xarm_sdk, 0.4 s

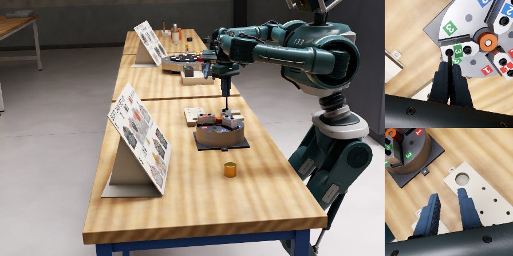R 402 -302 199, 31 55 -77, 86 -50 -1, 26. L 365 -89 175, 0 0 -100, 81 59 0, 6. Base. Camera 671 1836 692, -8 -94 -32, -100 9 -2
right.set_servo_cartesian([402.0, -302.2, 199.3, -179.3, -39.3, 59.2])
right.set_gripper_position(201)
left.set_servo_cartesian([365.5, -89.2, 174.6, -180.0, -0.4, 126.1])
left.set_gripper_position(43)
base.move(0.0, 0.0, 0.0)

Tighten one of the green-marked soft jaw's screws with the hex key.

right.set_servo_cartesian([402.0, -302.1, 199.0, -179.3, -39.3, 59.2])
left.set_servo_cartesian([364.3, -90.3, 181.2, -180.0, -0.1, 114.5])
left.set_gripper_position(0)
base.move(-0.1, 0.1, 0.0)
